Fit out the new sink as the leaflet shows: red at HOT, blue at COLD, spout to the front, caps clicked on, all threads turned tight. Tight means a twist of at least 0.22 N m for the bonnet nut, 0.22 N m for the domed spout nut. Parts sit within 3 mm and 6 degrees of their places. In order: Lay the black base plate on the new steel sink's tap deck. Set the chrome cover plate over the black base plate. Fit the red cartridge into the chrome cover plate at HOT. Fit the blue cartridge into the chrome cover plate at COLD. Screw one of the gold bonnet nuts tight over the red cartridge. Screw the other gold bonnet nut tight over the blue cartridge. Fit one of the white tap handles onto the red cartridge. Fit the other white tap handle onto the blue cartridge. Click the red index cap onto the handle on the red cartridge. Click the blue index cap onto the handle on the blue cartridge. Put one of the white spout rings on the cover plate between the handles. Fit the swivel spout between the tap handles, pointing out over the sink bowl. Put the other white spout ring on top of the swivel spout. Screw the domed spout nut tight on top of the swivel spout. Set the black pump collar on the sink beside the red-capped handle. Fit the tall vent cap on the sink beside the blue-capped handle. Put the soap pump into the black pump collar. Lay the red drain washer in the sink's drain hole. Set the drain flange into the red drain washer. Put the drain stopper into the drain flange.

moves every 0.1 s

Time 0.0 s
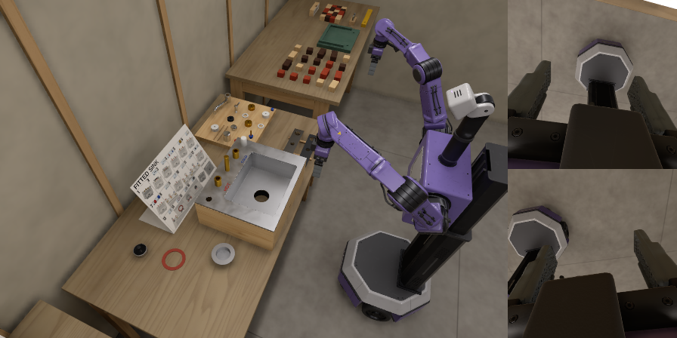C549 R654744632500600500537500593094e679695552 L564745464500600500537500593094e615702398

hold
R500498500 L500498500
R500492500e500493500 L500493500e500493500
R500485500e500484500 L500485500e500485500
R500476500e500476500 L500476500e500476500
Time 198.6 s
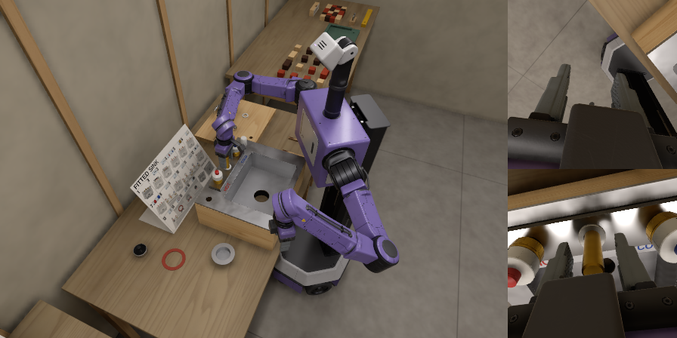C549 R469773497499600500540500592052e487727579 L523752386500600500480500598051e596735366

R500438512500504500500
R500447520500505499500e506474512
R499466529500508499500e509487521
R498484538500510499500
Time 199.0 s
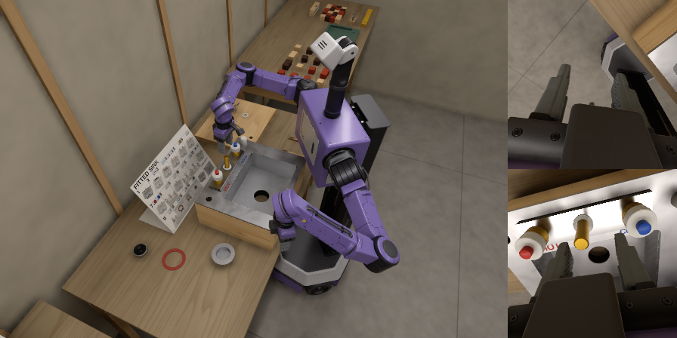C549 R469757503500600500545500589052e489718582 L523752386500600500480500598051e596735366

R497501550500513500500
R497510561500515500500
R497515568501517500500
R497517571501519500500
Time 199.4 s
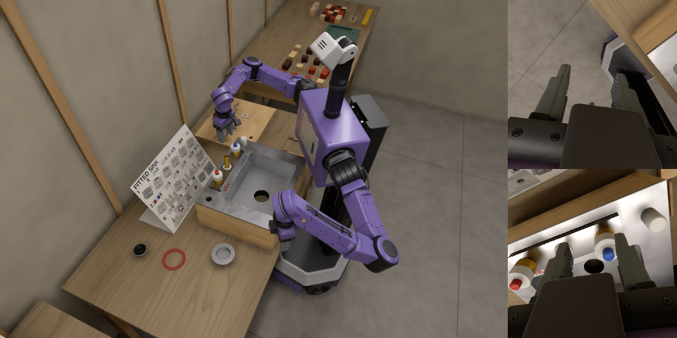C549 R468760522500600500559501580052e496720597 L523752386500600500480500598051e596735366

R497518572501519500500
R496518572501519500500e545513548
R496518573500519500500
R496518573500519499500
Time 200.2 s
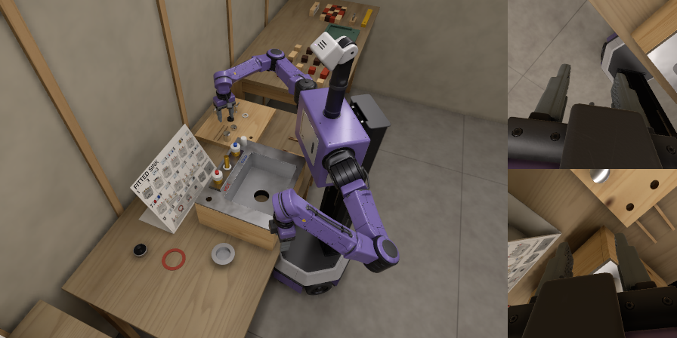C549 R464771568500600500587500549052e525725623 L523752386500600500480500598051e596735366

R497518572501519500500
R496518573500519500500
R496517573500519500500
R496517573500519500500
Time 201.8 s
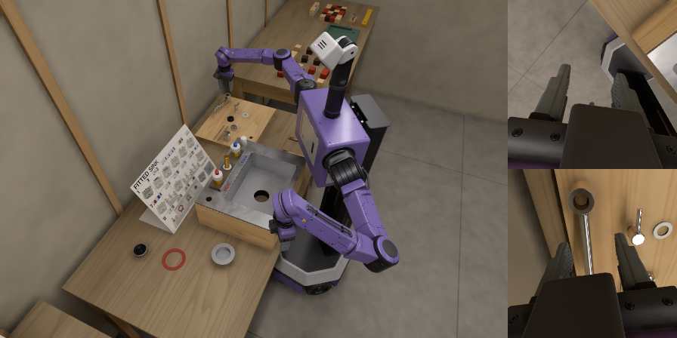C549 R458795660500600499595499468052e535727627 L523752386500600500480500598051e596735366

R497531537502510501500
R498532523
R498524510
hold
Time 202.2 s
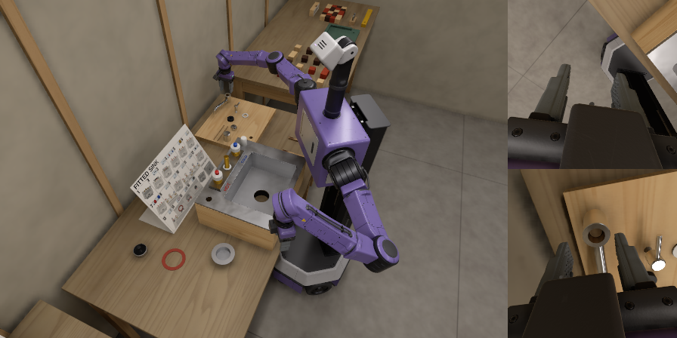C549 R458804667500600500592500462052e527729624 L523752386500600500480500598051e596735366

hold
R500501500500500500500
hold
hold
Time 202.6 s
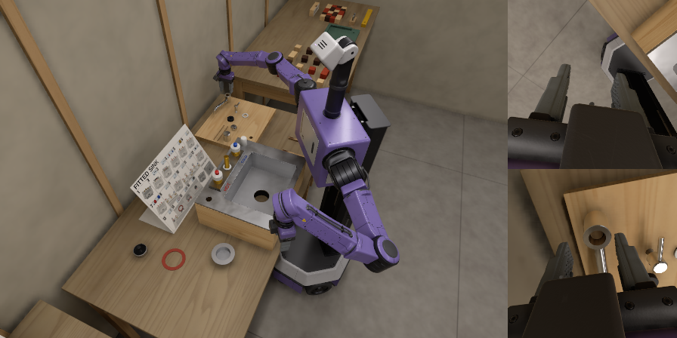C549 R458805668500600500592500462052e527730624 L523752386500600500480500598051e596735366

hold
R502509499500503500500
R504518498500505500500
R504529498
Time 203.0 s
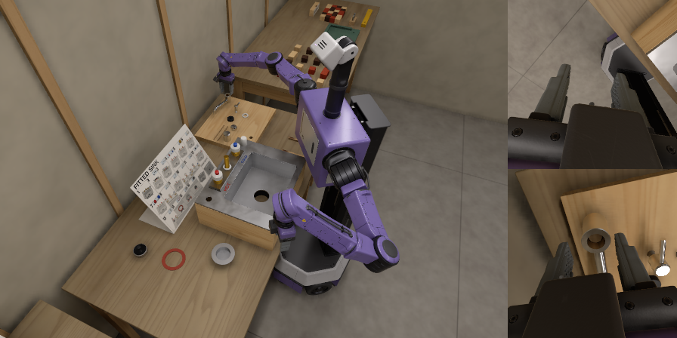C549 R458808667500600500591500459052e527730624 L523752386500600500480500598051e596735366

R502534499
R501534500
R500530501500501500500
R500520500
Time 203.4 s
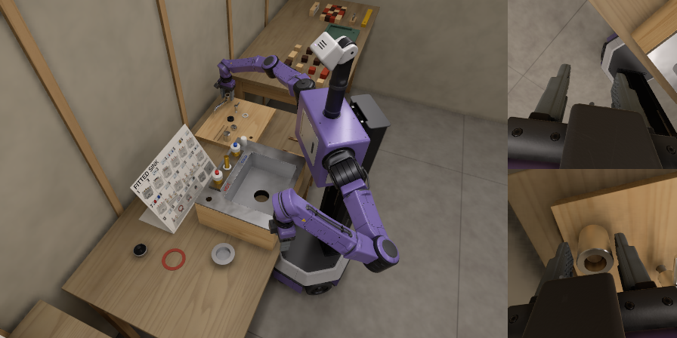C549 R459818667500600500591500457052e523734622 L523752386500600500480500598051e596735366

hold
hold
hold
hold
R500500500500500500460
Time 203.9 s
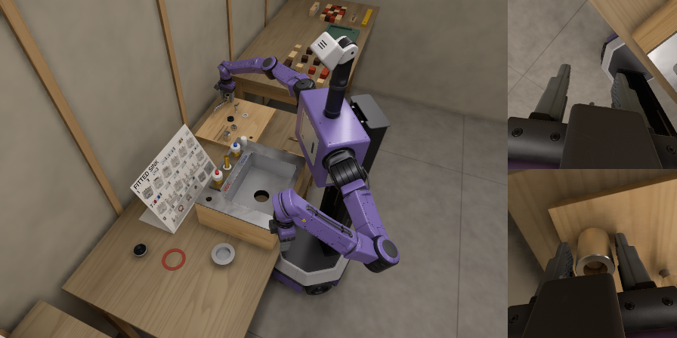C549 R459820667500600500590500457052e522735621 L523752386500600500480500598051e596735366

R500500500500500500460
R500500500500500501461
hold
R500494501
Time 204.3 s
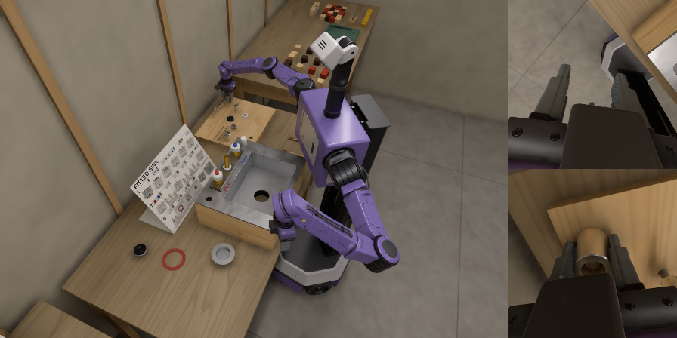C549 R459820667500600500590500457038e522735621 L523752386500600500480500598051e596735366

R500483501
R500472500
R500464500500500500500
R500461493500498500500
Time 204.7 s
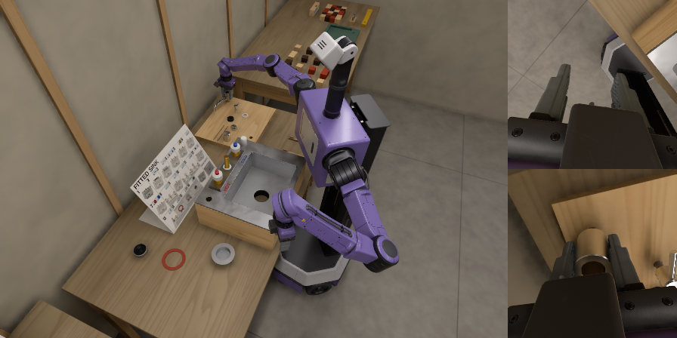C549 R459814667500600500590500457038e525732623 L523752386500600500480500598051e596735366

R501459481500495500500
R501458465499491500500
R503458450499487500500
R503461439499484499500
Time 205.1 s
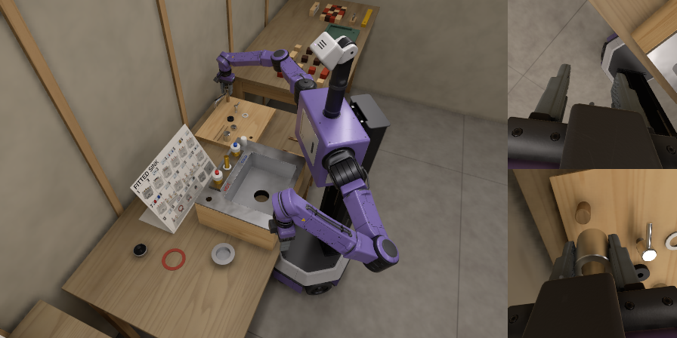C549 R459801659500600501594500465038e535728627 L523752386500600500480500598051e595735366

R504464433499482499500
R504468430499481499500
R503470428499481499500
R503472427498481499500
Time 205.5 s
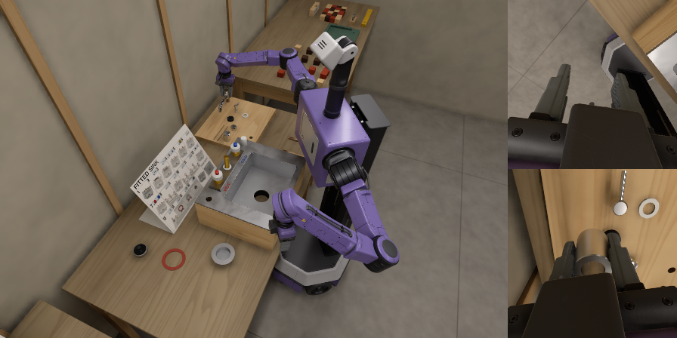C549 R461791637500600501599500484038e544727629 L523752386500600500480500598051e596735366

R504473427498481499500
R504475426498480499500
R504476426499480499500
R504477426499480499500
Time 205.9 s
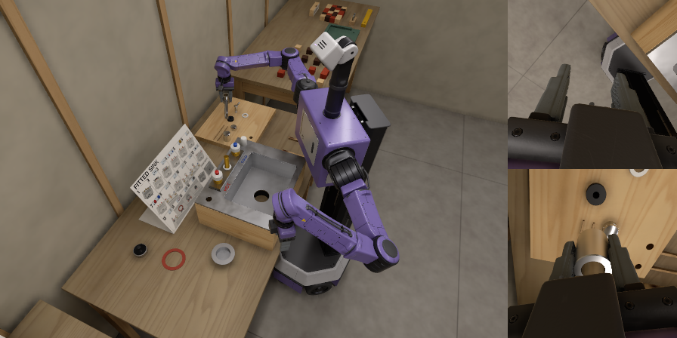C549 R462783614501600500600499506038e544727629 L523752386500600500480500598051e596735366

R504477426499480499500
R504477426498480499500
R505478425498480499500
R505478425498480499500
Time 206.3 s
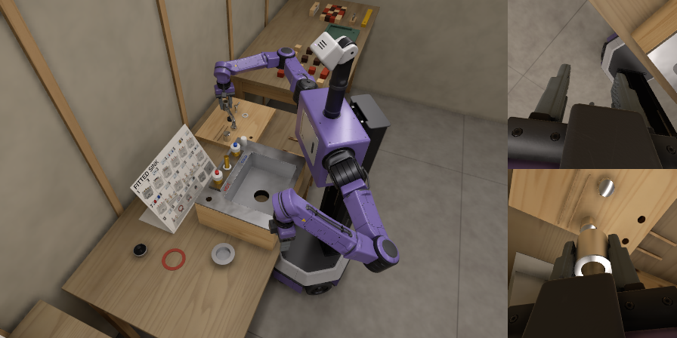C549 R463776591501600500596499527038e538726628 L523752386500600500480500598051e596735366

R504478426498480499500
R504478426499480499500e460494485 Le501500500
R504478426499480499500e456494481
R505479426499480499500
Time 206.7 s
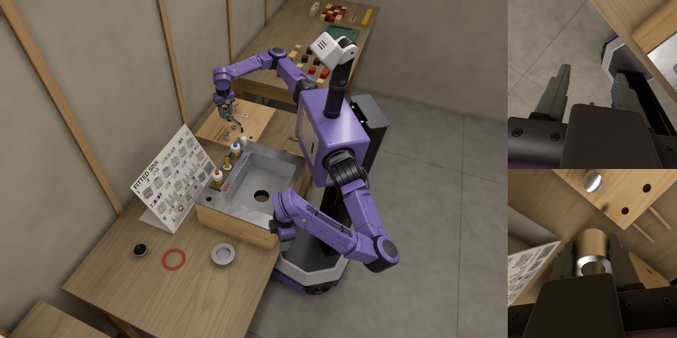C549 R465769568502600500588498548038e526724623 L523752386500600500480500598051e596735366

R504479426498480499500
R504480426498480499500
R504481426498480499500
R505481425498480499500e453491458
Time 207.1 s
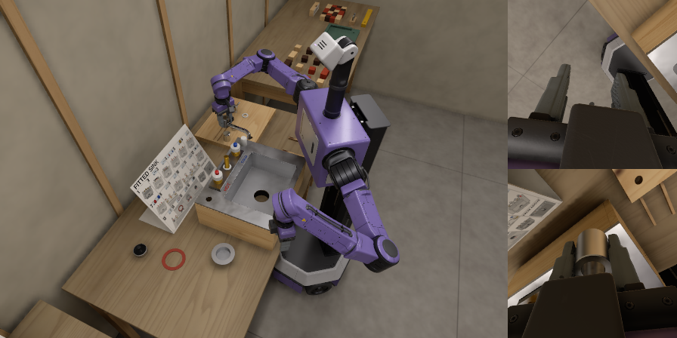C549 R466762544503600500575498566038e511720613 L523752386500600500480500598051e596735366

R504482425498480499500
R504484424498480499500
R504487424498480500500
R504491425498480500500
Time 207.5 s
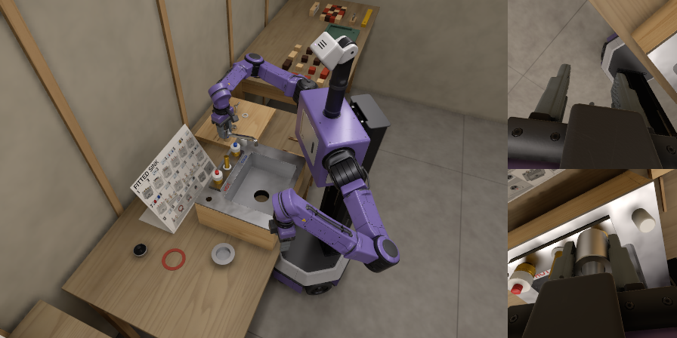C549 R468757521504600500559498581038e497717597 L523752386500600500480500598051e596734366

R504496427498480500500
R504503438498483499500
R503511454498487500500
R502513472
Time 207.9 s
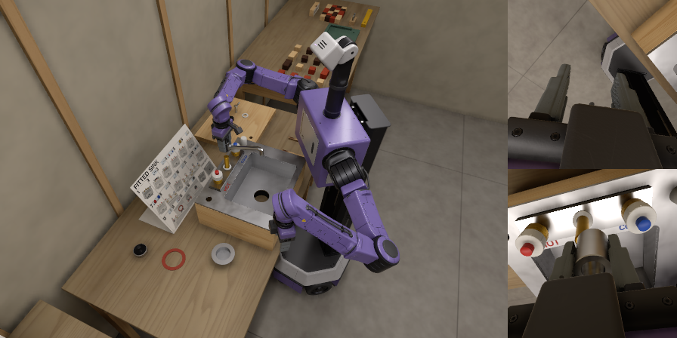C549 R469757500504600499542499591038e489715580 L523752386500600500480500598051e596734366

R500510487
hold
hold
hold
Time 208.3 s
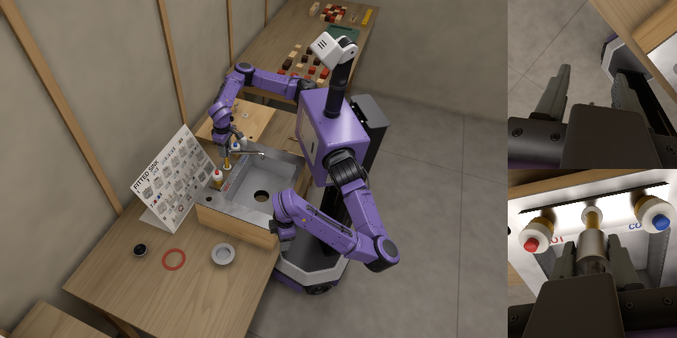C549 R469760497504600498540500592038e488716578 L523752386500600500480500598051e596735366

R500499500500500499500
hold
hold
R502502500500502500500e499506499
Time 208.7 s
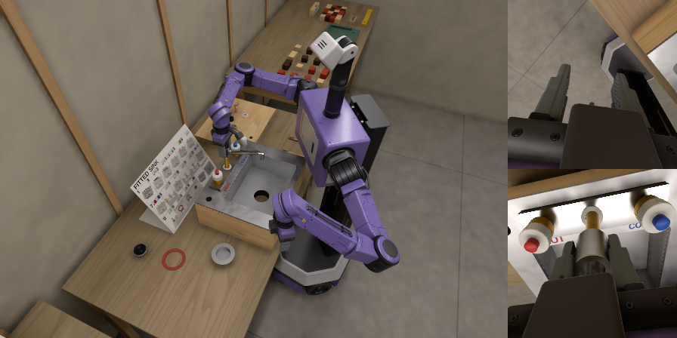C549 R469760496504600499540500592038e488716578 L523752386500600500480500598051e596735366

R502504501500504500500
R502505500500504500500
R501505501
R501505500
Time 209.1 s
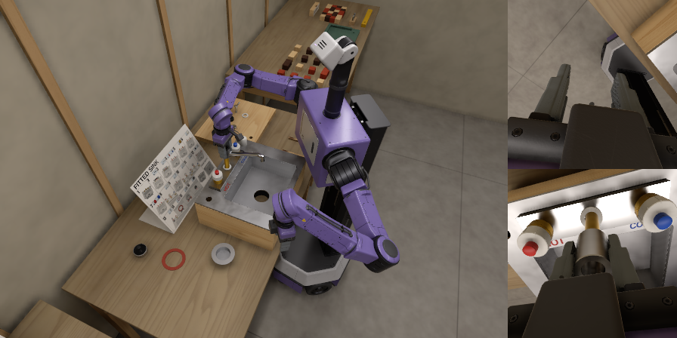C549 R470762497504600499543500590038e488718578 L523752386500600500480500598051e596735366

R501506500
R501507500
R500508500
R500514501
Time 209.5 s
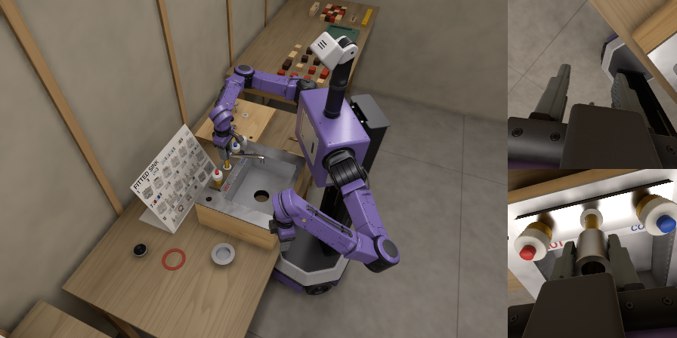C549 R470764497504600499543500590038e487719578 L523752386500600500480500598051e596735366

R500520501
R501526500
R501529500
R501530500
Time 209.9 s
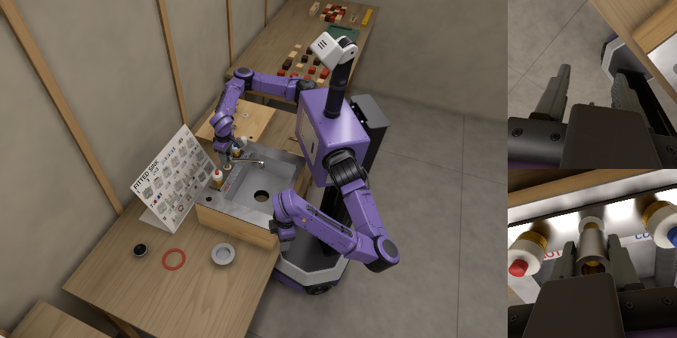C549 R470773497504600499543500590038e487723579 L523752386500600500480500598051e596735366

R500528500
R500522500
R500514500
R500506500499499500500
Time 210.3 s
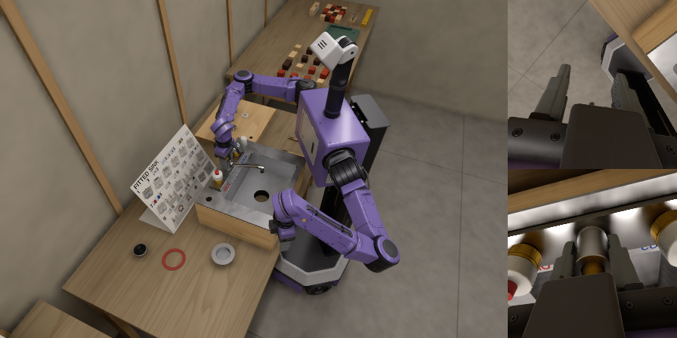C549 R470780497504600499543500590038e487727579 L523752386500600500480500598051e596735366

R500502500
hold
hold
R500502500500500499514
hold
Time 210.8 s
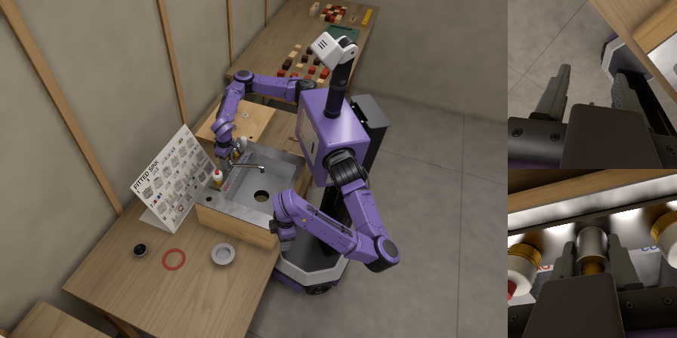C549 R470780497503600498543500590046e487727579 L523752386500600500480500598051e596735366

hold
R500500500500500500500
R501497500
R501484501
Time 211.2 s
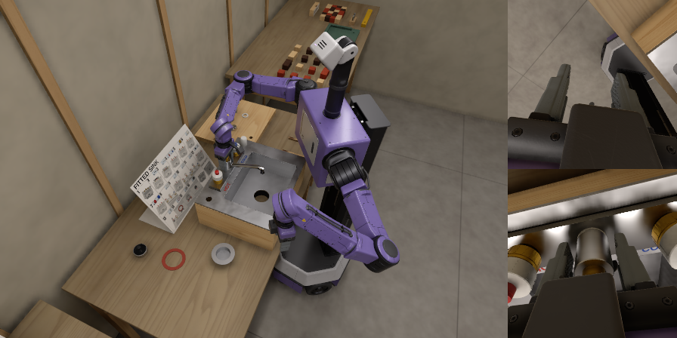C549 R470780497504600498543500590052e487727579 L523752386500600500480500598051e596735366

R500468501
R499450504e501477501
R499441508500501500500
R499445515
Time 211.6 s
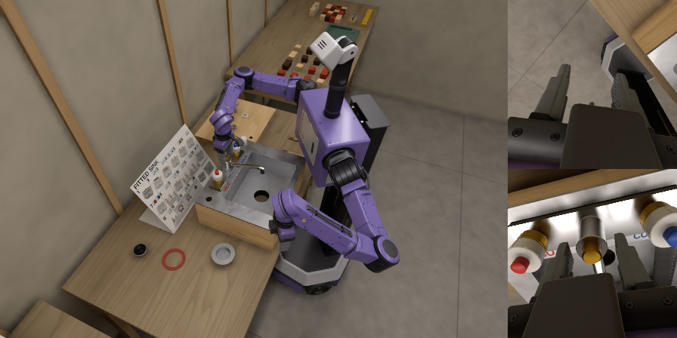C549 R469770497503600498543500590052e488721580 L523752386500600500480500598051e596735366

R498457522501503500500
R497478532501504500500
R496495540501505500500
R494509551501506500500
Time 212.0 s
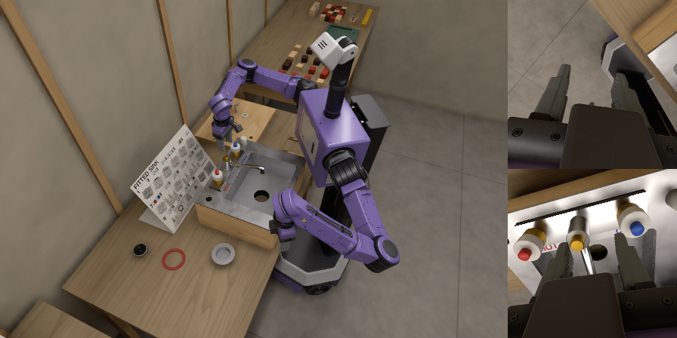C549 R469757506503600499546500589052e491716586 L523752386500600500480500598051e596735366

R494517559501507500500
R494522566501508500500e530515549
R496524568500509500500
R497524569501509500500
